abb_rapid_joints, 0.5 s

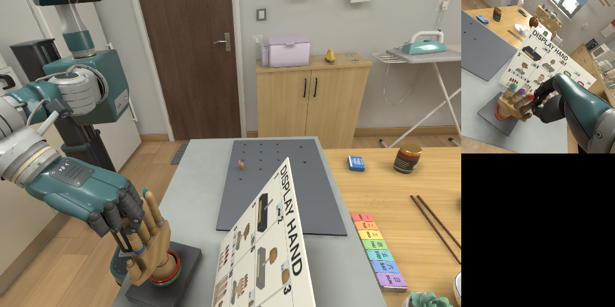R joints 81 122 -70 104 103 -60 -6, 315 -579 225, 6 3 -100, 98 -20 6, 7, tips 14 35 123, 24 58 125, 7 56 125, -10 43 56, -22 42 51. Torso joints 643. Base. Camera 498 -838 513, -1 83 -55, 100 -5 -9
MoveAbsJ [81.1,121.5,-70.4,103.5,103.2,-60.5,-5.6], vmax, fine, tool0;
g_MoveTo 6.5;
Set_thumb [13.6,35.5,123.3];
Set_index [23.8,58.3,125.3];
Set_middle [6.7,55.6,124.7];
Set_ring [-10.0,42.7,56.3];
Set_little [-21.8,42.0,51.1];
Set_torso [642.6];
Set_base [0.0,0.0,0.0];

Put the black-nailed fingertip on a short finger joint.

MoveAbsJ [81.2,121.7,-71.2,103.7,103.2,-59.9,-5.9], vmax, fine, tool0;
g_MoveTo 0.0;
Set_thumb [16.6,43.5,121.3];
Set_index [22.5,52.0,123.2];
Set_middle [5.7,53.6,123.7];
Set_ring [-10.4,42.1,56.3];
Set_little [-21.5,42.0,51.0];
Set_base [-0.1,0.2,0.0];
